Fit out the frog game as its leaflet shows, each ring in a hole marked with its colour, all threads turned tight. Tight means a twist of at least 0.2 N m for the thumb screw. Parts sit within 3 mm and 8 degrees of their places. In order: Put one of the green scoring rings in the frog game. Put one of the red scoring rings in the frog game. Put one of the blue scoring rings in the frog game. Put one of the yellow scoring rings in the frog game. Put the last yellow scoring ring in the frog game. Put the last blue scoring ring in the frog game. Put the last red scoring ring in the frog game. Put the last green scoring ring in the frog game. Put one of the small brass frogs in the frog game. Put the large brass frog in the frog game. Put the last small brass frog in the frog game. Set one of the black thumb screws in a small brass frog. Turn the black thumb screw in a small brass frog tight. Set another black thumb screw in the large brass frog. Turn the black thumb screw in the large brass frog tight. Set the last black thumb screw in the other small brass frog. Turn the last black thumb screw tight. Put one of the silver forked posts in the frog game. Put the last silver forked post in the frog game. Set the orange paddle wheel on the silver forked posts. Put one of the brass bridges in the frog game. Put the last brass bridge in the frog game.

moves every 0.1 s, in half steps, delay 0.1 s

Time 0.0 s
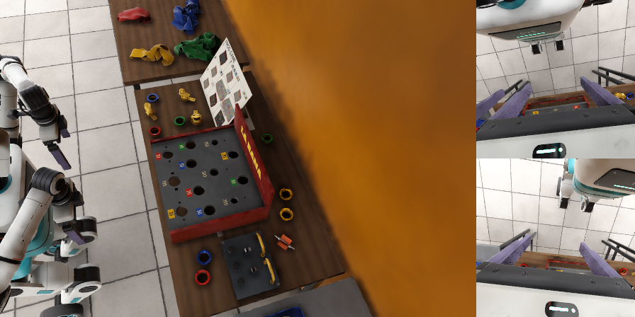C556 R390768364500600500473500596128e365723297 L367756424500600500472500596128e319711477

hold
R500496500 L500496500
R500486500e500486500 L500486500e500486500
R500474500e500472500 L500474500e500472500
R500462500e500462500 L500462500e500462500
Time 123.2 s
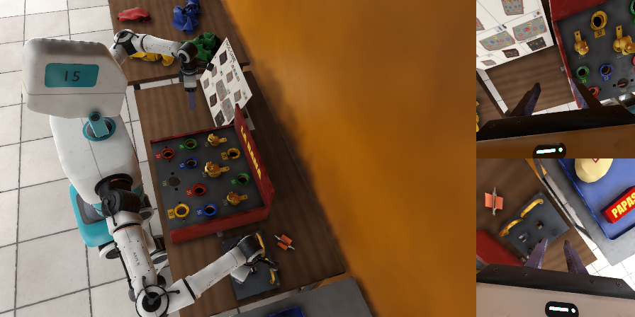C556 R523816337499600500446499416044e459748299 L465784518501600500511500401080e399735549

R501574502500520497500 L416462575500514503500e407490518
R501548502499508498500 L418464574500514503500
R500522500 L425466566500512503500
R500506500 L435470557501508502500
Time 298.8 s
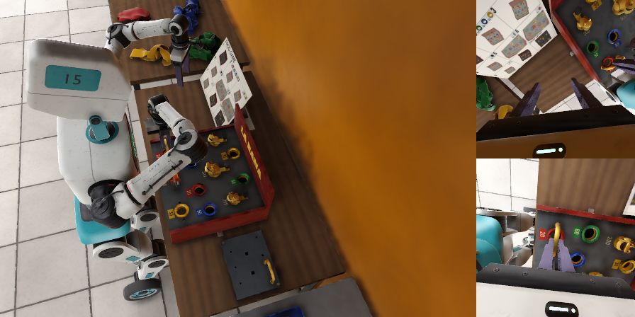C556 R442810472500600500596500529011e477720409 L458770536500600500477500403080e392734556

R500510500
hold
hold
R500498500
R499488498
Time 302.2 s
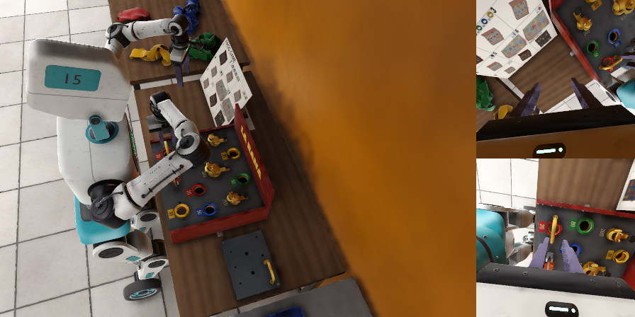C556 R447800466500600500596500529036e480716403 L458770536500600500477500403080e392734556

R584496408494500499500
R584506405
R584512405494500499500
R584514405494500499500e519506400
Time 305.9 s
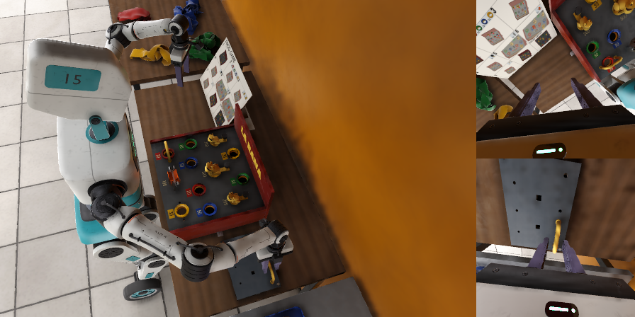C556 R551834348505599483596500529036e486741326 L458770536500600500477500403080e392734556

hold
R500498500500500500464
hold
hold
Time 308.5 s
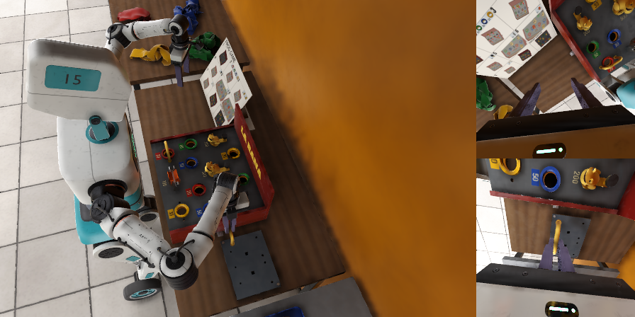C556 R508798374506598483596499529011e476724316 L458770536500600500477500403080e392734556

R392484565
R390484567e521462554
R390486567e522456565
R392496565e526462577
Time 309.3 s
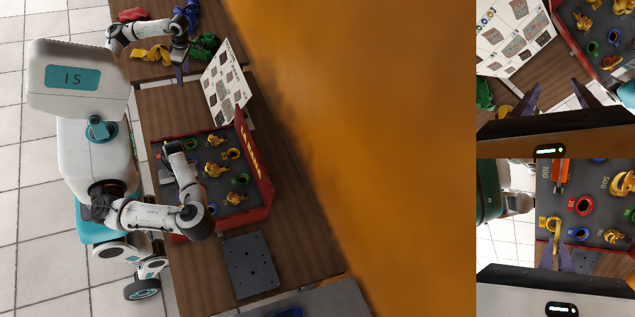C556 R465799400506598483596499529011e486711343 L458770536500600500477500403080e392734556

R487540507
R497522502
hold
R500500500
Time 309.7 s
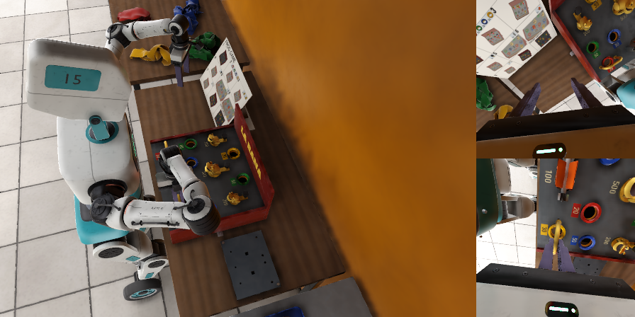C556 R463806402505599483596500529011e489714349 L458770536500600500477500403080e392734556

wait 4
R500506500
R503512500498500501500
R503514500
R500512500
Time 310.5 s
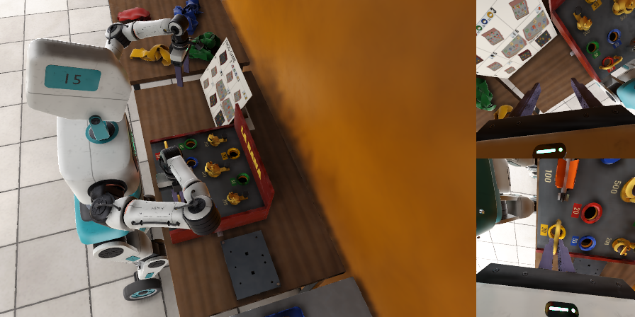C556 R463808402504598483596501529011e489715349 L458770536500600500477500403080e392734556

R497512500
R498514501501498502500
R500510500
hold
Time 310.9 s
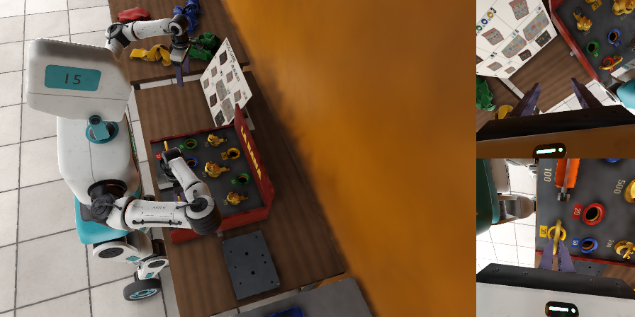C556 R463811402504598483596502530011e490718350 L458770536500600500477500403080e392734556

hold
hold
R500504500
R500510500500500500512
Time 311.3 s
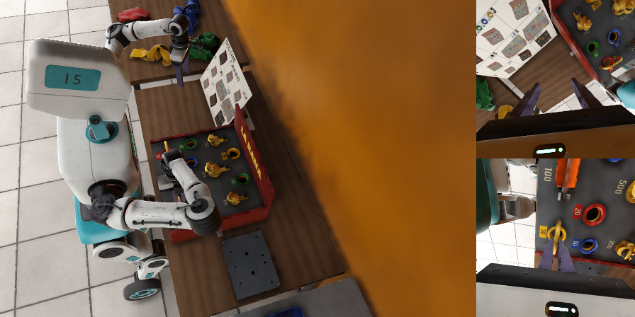C556 R463812402504599483596502529011e490718350 L458770536500600500477500403080e392734556

R500508500
hold
hold
hold
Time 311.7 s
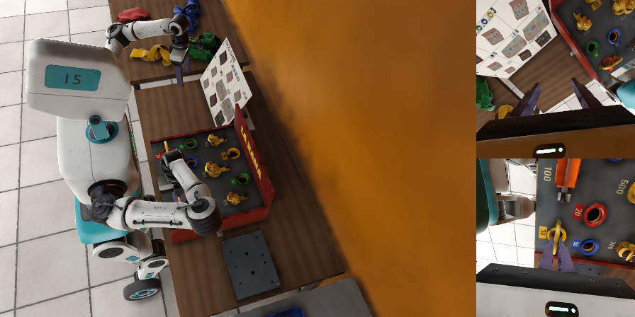C556 R463813402503599483596502530019e491719350 L458770536500600500477500403080e392734556

hold
R500496500
R500480500500500497500
R502462499
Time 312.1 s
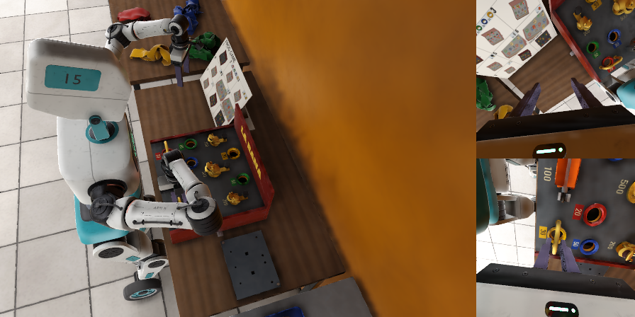C556 R463811402504599483596501530023e490718350 L458770536500600500477500403080e392734556

R509454489503502498500
R520450476506500501540
R531438458511500505540e456492387
R541426444515500507540
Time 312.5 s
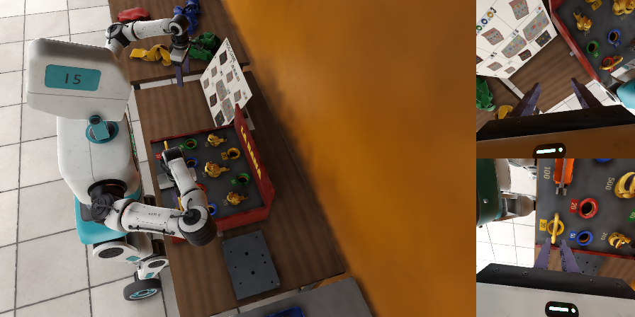C556 R467799397504599489596500529029e484714334 L458770536500600500477500403080e392734556

R542426442516500506540
R540432449512500503529
R529450462507500503500
R520468476504500502500
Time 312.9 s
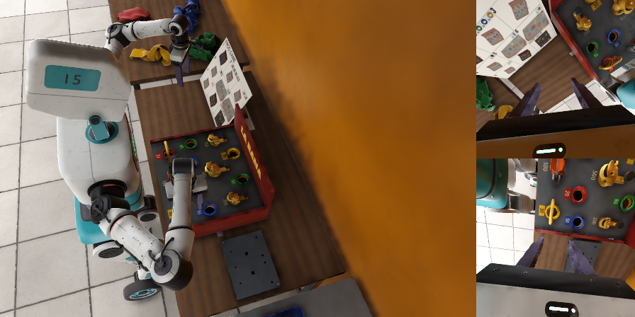C556 R475785386500600500596500529080e470720311 L458770536500600500477500403080e392733556

R511484487
hold
hold
hold
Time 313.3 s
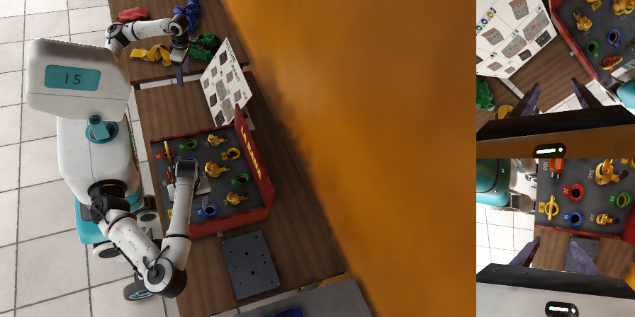C556 R476783384500600500596500529079e469721309 L458770536500600500477500403080e392733556

hold
hold
hold
hold
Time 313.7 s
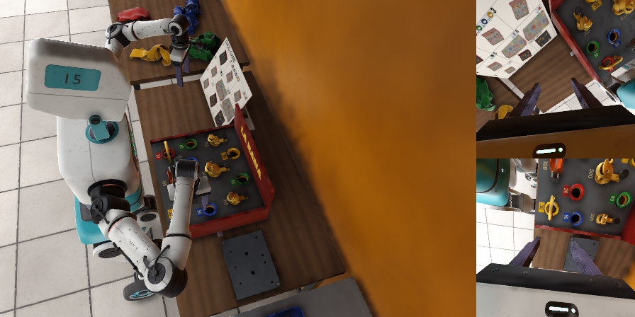C556 R476783384500600500596500529079e469721309 L458770536500600500477500403080e392733556

hold
hold
hold
hold
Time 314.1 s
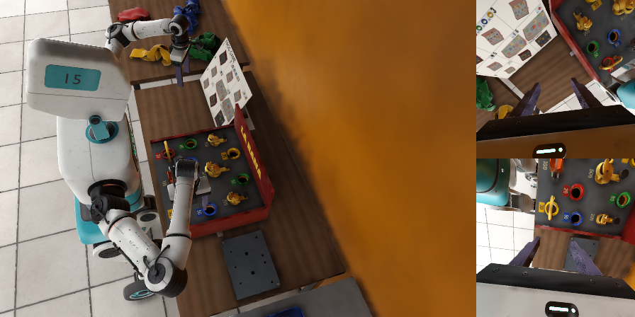C556 R476783384500600500596500529079e469721309 L458770536500600500477500403080e392733556

done
